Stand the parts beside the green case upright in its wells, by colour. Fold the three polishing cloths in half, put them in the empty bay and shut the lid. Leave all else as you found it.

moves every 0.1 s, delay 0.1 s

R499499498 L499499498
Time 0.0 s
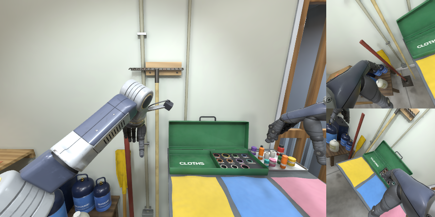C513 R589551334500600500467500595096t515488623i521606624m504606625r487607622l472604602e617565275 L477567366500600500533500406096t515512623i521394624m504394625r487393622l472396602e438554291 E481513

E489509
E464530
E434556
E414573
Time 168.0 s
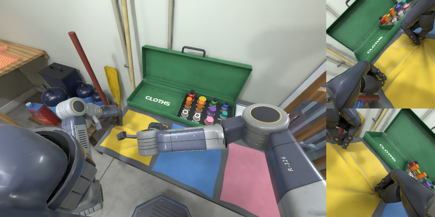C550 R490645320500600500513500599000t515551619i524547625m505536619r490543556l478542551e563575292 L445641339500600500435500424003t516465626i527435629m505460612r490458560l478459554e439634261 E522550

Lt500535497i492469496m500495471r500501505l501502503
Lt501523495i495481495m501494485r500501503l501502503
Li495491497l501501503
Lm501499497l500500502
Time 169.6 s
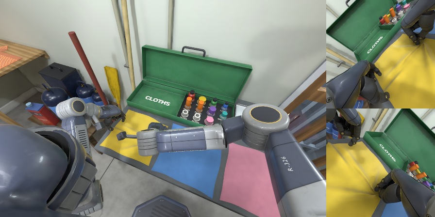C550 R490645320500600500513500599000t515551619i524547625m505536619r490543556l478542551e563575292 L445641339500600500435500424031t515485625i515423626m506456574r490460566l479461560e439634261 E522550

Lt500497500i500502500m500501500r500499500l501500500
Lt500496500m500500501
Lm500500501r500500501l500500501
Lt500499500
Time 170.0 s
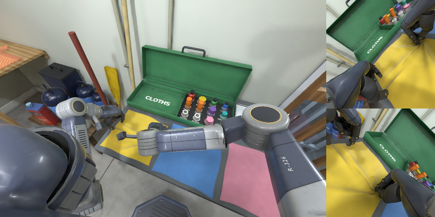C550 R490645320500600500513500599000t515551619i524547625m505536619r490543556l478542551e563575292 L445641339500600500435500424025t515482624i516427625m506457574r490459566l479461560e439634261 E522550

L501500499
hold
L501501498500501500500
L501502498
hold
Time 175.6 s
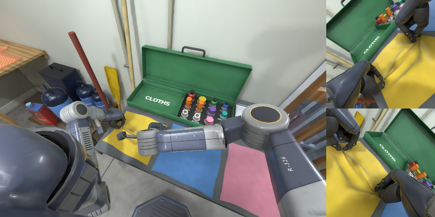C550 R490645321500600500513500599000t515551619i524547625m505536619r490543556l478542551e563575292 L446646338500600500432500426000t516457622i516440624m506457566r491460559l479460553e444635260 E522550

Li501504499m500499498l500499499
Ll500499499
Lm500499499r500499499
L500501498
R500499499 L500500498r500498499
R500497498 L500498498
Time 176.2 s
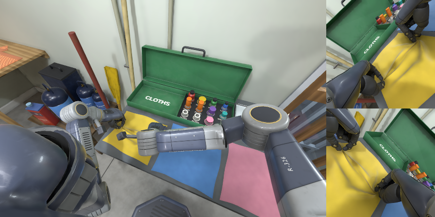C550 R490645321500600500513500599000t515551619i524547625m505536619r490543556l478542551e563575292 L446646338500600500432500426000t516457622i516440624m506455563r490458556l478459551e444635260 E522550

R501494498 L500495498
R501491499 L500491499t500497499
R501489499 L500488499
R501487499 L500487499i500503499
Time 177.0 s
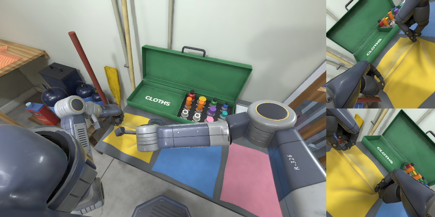C550 R491637320500600500513500599000t515551619i524547625m505536619r490543556l478542551e565570293 L446638338500600499432500426000t516455622i516442623m506455563r490457556l478459551e437634264 E522550

R500495499 L500495499
R500497499
Lt499503502i499498502m500501512r500503510l501502509
L501499499
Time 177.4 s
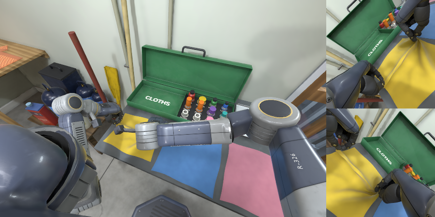C550 R491635320500600500513500599000t515551619i524546624m505536619r490543556l478542551e565569293 L446636338500600500432500426000t516455622i516442623m506456563r490457556l478459551e436633264 E522550

Lt500502502
Lt500500501i500503500
Li500504500
Li500504500
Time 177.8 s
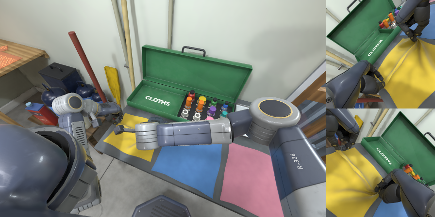C550 R491635320500600500513500599000t515551619i524546624m505536619r490543556l478542551e565570293 L446636338500600499432500426000t515458624i516442625m506456575r490460566l479461560e436633264 E522550

Li500504500
Lt500499500i501505500
Li501505500
Lt501496499i501504499m500500499l500500499
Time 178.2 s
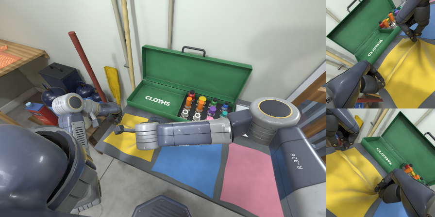C550 R491635320500600500513500599000t515551619i524546624m505536619r490543556l478542551e565570293 L446636338500600499432500426000t515458625i516446626m506456575r490460566l479461560e436633264 E522550

Lt500498499i500501499
L501499498t500507500i499492500
L502499498t500518500i499484500
L503500497t500521500i499482500m500500501
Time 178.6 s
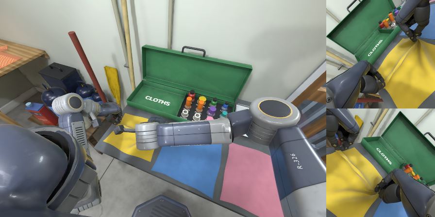C550 R491635320500600500513500599000t515551619i524546624m505536619r490543556l478542551e565570293 L446636338500600500432500426000t515461625i516442626m506456574r490460566l479461559e436633264 E522550

L505500497l500500501
L506500497
L505502497t500502500
L503504497
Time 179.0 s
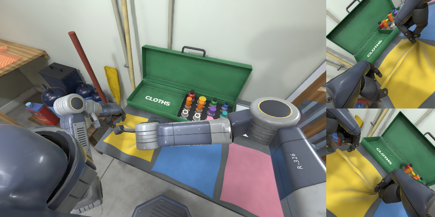C550 R491635320500600500513500599000t515551619i524546624m505536619r490543556l478542551e565570293 L448636337500600499432500426023t515479624i515427626m507456575r490460566l479461560e438634263 E522550

L502506498
L501509498501500500500
L501510498
L501509499
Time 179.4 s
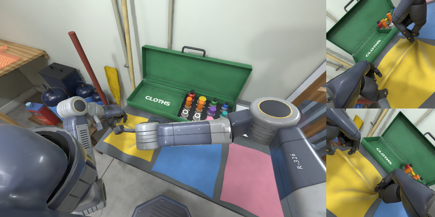C550 R491635320500600500513500599000t515551619i524546624m505536619r490543556l478542551e565570293 L449640337500600500432500426023t515480625i515427626m507456575r490460566l479461560e443635261 E522550

L500508499
L500507499
L500505499
L501504499
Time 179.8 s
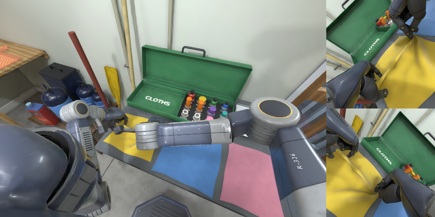C550 R491635320500600500513500599000t515551619i524546624m505536619r490543556l478542551e565570293 L449644337500600500432500426023t515480625i515427626m507456575r490460566l479461560e445636260 E522550

L501503498
hold
L500500499
hold
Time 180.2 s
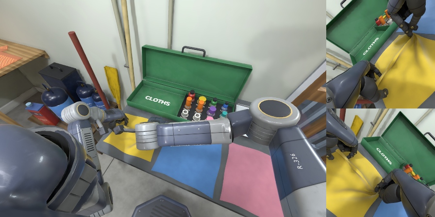C550 R491635320500600500513500599000t515551619i524546624m505536619r490543556l478542551e565570293 L449645337500600500432500426023t515480625i515427626m507456575r490460566l479461560e446636259 E522550

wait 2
Lt500494500i500506500
hold
Lt500494500i500506500
Lt500495500i500507500
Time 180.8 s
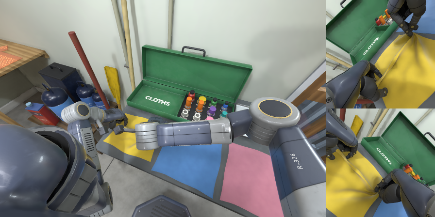C550 R491635320500600500513500599000t515551619i524546624m505536619r490543556l478542551e565570293 L449645337500600500432500426016t515475625i515432626m507456575r490460566l479461560e446636259 E522550

Lt500495500i500506500
Lt500495500i500507500
Lt500495500i501507500
Lt500495500i501507500
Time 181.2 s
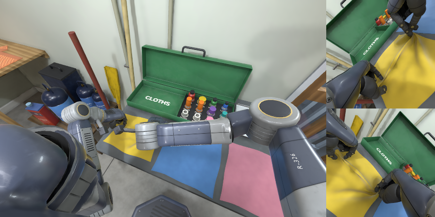C550 R491635320500600500513500599000t515551619i524546624m505536619r490543556l478542551e565570293 L449645337500600500432500426006t515469625i515439626m507456575r490460566l479461560e446636259 E522550

Lt500495500i501508500
Lt500495500i501507499
Lt500495500i501507499
Lt500494499i501506498
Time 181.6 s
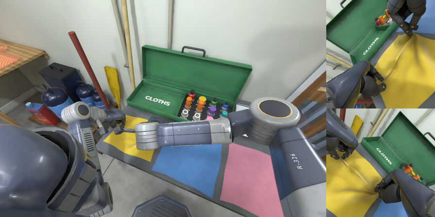C550 R491635320500600500513500599000t515551619i524546624m505536619r490543556l478542551e565570293 L449645337500600500432500426000t515464625i517447626m507456575r490460566l479461560e446636259 E522550

Lt500493499i501506498
Lt500494499i500503499
Lt501484495i502513495m500500498r500500499l500500498
Lt502474490i504522490m500500497r500500497
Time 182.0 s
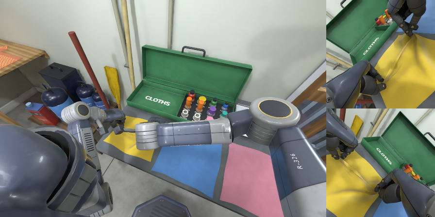C550 R491635320500600500513500599000t515551619i524546624m505536619r490543556l478542551e565570293 L449645337500600500432500426000t515464626i517449626m507456575r490460566l479461560e446636259 E522550

Lt503468487i505528486m500500497l501500497
Lm500500497r500500497
Lt503469487m500500497r500500497l501499497
Lm500500497
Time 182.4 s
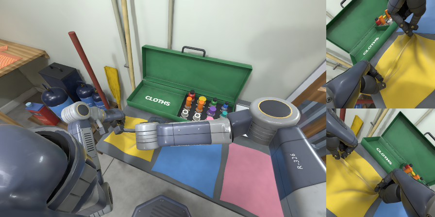C550 R491635320500600500513500599000t515551619i524546624m505536619r490543556l478542551e565570293 L449645337500600500432500426000t515462625i517448626m507456570r490460562l479460556e446636259 E522550

Lm500500497r500500497l500500498
Li505529485m500500497r500499497l500500498
Lm500500497l500500498
Lm500500497r500499498l500499498
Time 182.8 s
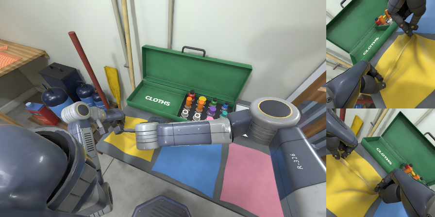C550 R491635320500600500513500599000t515551619i524546624m505536619r490543556l478542551e565570293 L449645337500600500432500426000t515461625i517448626m507456566r490459558l479460553e446636259 E522550

Lm500500497r500499498l500499498
R501498499 L501498499m500499498
L501497499m500499498r500499499l500499499
R500496499 L500494499r499499499
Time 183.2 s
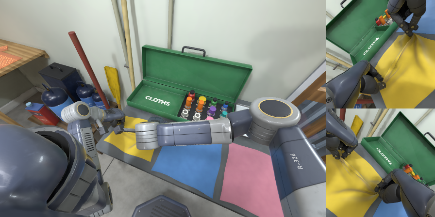C550 R491635320500600500513500599000t515551619i524546624m505536619r490543556l478542551e565569293 L449644337500600500432500426000t515461625i517448626m507455563r490458557l478459551e446636260 E522550

R500493498 L500491499
R500490498 L501487498r500499499
R501488499 L501483498
R501487499 L500481499
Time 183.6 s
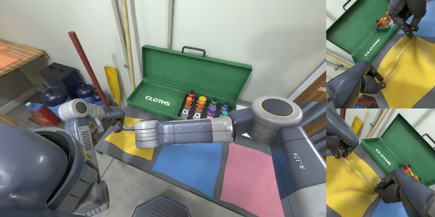C550 R491631320500600500513500599000t515551619i524546624m505536619r490543556l478542551e565568293 L449639337500600500432500426000t515461625i517448626m507455562r490457556l478458551e442635262 E522550

R500487499 L500481499
R500487499 L501481499
R500487498e500490501 L501481499
R501487498 L500481499e480493511
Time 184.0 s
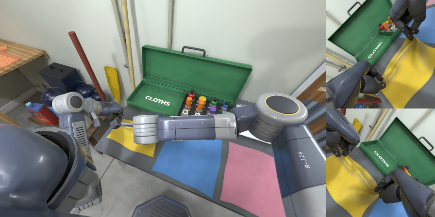C550 R491624320500600500513500599000t515551619i524546624m505536619r490543556l478542551e565564293 L449630337500600500433500426000t515461625i517448626m507455562r490457556l478458551e434633267 E522550

R500486499 L500481499e484489509
R500486499 L500481499
R501487498 L501481499
R501487499 L501480499
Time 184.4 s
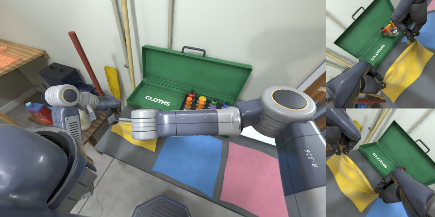C550 R490619320500600500513500599000t515551619i524546624m505536619r490543556l478542551e565561293 L449622337500600500432500426000t515461625i517448626m507455562r490457556l478458551e427629271 E522550

R501487499 L501481499e478487510
R500488499 L500483499e476486507
R500490499 L500486498e482488506
R500493498 L501489498e487491504
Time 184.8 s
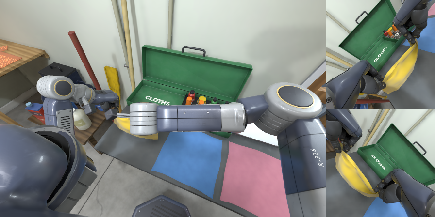C550 R490614320500600500513500599000t515551619i524546624m505536619r490543556l478542551e566558293 L449615337500600500432500426000t515461625i517448626m507455562r490457556l478458551e419624275 E522550

R501495499 L501493499500500500500e490492502
R501497499 L500496499e493495501
Le497498500
hold
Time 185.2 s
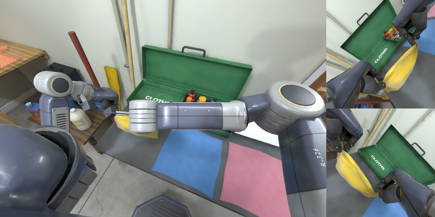C550 R490613320500600500513500599000t515551619i524546624m505536619r490543556l478542551e566558293 L449613337500600500432500426000t515461625i517448626m507455562r490457556l478458551e415622275 E522550

hold
hold
hold
hold
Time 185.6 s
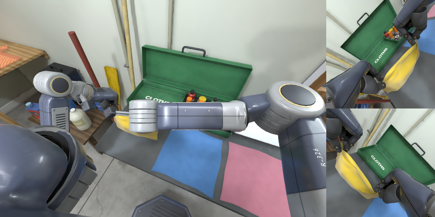C550 R490613320500600500513500599000t515551619i524546624m505536619r490543556l478542551e566558293 L449613337500600500432500426000t515461625i517448626m507455562r490457556l478458551e416622275 E522550

hold
hold
hold
hold
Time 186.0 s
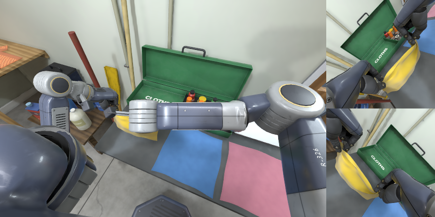C550 R490613320500600500513500599000t515551619i524546624m505536619r490543556l478542551e566558293 L449613337500600500432500426000t515461625i517448626m507455562r490457556l478458551e416622275 E522550

hold
hold
hold
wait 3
R502499500 L502499501
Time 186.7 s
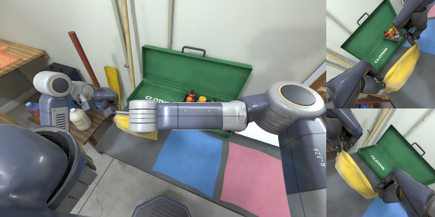C550 R490613320500600500513500599000t515551619i524546624m505536619r490543556l478542551e566558293 L449613337500600500432500426000t515461625i517448626m507455562r490457556l478458551e416622275 E522550

R503499502 L503499503
R506499506 L506499506
R508499510 L508500509e494493506
R511500514 L511500513e489489508
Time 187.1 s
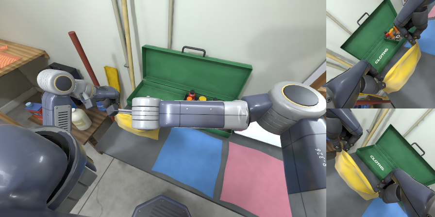C550 R493613323500600500513500599000t515551619i524546624m505536619r490543556l478542551e568558293 L451613341500600500432500426000t515461625i517448626m507455562r490457556l478458551e414620277 E522550

R512500516 L512499516e492490512
R513500518 L513500518
R512500518500501501500 L512501518
R511501518 L511501519
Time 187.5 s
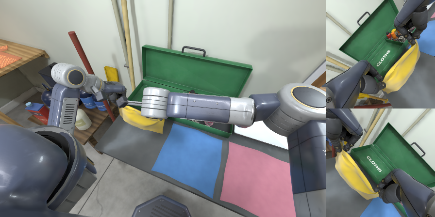C550 R498614332500600500513500599000t515551619i524546624m505536619r490543556l478542551e572559292 L456614349500600500432500426000t515461625i517448626m507455562r490457556l478458551e412617283 E522550

R510502518501500500500 L511501519
R510503519 L510502519
R510503519 L509503519
R509503519e503499499 L509503519
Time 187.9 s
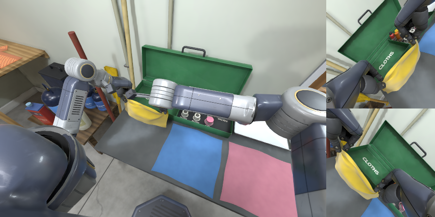C550 R502615341500600500513500599000t515551619i524546624m505536619r490543556l478542551e575561291 L460615358500600500432500426000t515461625i517448626m507455562r490457556l478458551e414614290 E522550

R509503519 L509503519
R509503519 L509503519
R509504519 L509504519
R509505519 L509505519
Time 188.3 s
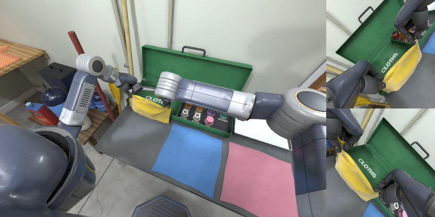C550 R506617350500600500513500599000t515551619i524546624m505536619r490543556l478542551e575561291 L464617367500600500432500426000t515461625i517448626m507455562r490457556l478458551e415612296 E522550

R509506519 L509506518
R509507518 L508506518
R508507518e498503500 L508507518
R508508517 L509507518
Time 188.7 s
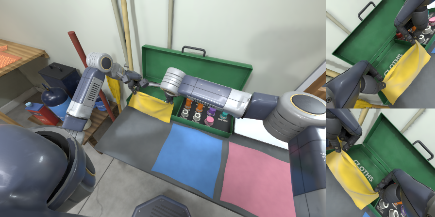C550 R510621359500600500513500599000t515551619i524546624m505536619r490543556l478542551e574564291 L468621376500600500432500426000t515461625i517448626m507455562r490457556l478458551e418610301 E522550

R508508517 L509508518
R509509518 L508509518
R509508518 L508508518
R509509517 L508508517
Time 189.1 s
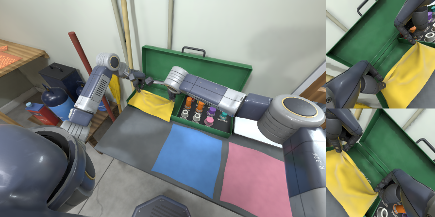C550 R513625367500600500513500599000t515551619i524546624m505536619r490543556l478542551e572567291 L471625385500600500432500426000t515461625i517448626m507455562r490457556l478458551e422608305 E522550

R508509517 L509509517
R507510516 L508510516
R507512514 L507511515
R506514512e488506503 L506514513
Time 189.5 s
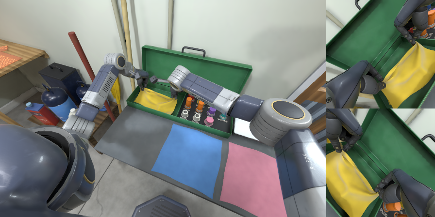C550 R516630375500600500513500599000t515551619i524546624m505536619r490543556l478542551e568570292 L474630393500600500432500426000t515461625i517448626m507455562r490457556l478458551e425606310 E522550

R506516511 L506516511
R506517510 L505517509
R505517508 L505517508
R504515506 L504516506
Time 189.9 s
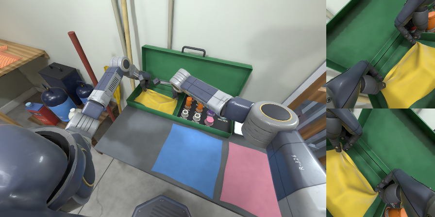C550 R519638380500600500513500599000t515551619i524546624m505536619r490543556l478542551e564574292 L477638398500600500432500426000t515461625i517448626m507455562r490457556l478458551e429607311 E522550

R502512505 L503512505
R502508503 L502507503
R501505500500500500500 L501503501
L501501499
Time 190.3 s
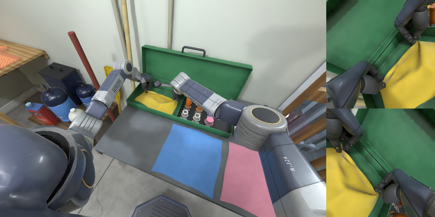C550 R519642382500600500513500599000t515551619i524546624m505536619r490543556l478542551e561576292 L477642400500600500432500426000t515461625i517448626m507455562r490457556l478458551e431607312 E522550

hold
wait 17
Ri494485492
Rt503509495i497494497m500503500r499499502l500499501 Lt502479491i503520491m500500502r500501502l501501501
Rt501489503i500509501m501519506r500498506l501497503 Lt501499497i500499498m500502507r500501503l501502505
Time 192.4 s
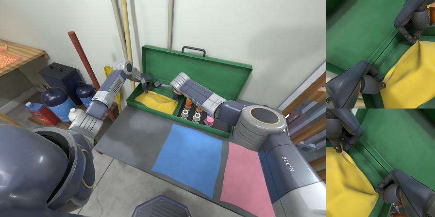C550 R519642382500600500513500599000t515551619i524546624m505536619r490543556l478542551e561576292 L478642400500600500432500426000t515461625i517447626m507455563r490458556l478458551e431607312 E522550

Rt500472506i501522502m501529507r500498505l501498507 Lt500515499i498483499m500501507r500502508l500501505
Rt500470506i500522501m501533507r500498507l501499505 Lt500518499i498480499m500500506r500501505l500501504
Rl500500503 Lt500517500i498482500m500500502
Ri499508499m501512501r500499504l500500502 Lt500507500i499493500m500500502r500500502l500500502
